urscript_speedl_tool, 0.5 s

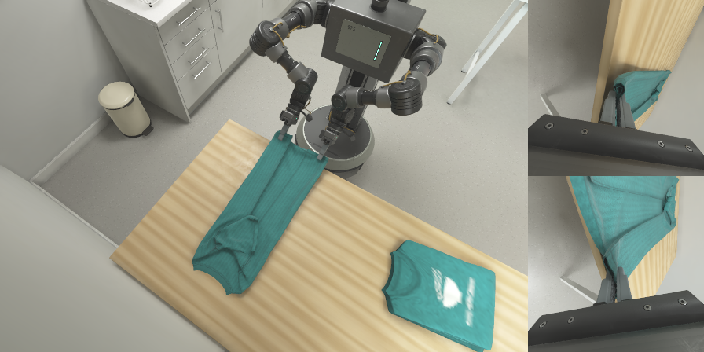R 68 1112 773, -41 65 -64, -35 -76 -55, 5. L 235 1113 667, -41 65 -64, -35 -76 -55, 5. Base. Camera 1937, -1 89 46, 100 1 0

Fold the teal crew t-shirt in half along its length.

speedl(in_tool([0.000, 0.051, -0.071, 0.35, 0.01, 0.01]), a=5) # right
rq_move(242) # right
speedl(in_tool([-0.001, 0.052, -0.071, 0.34, 0.00, 0.00]), a=5) # left
rq_move(243) # left
set_base([0.000, 0.000, 0.000])
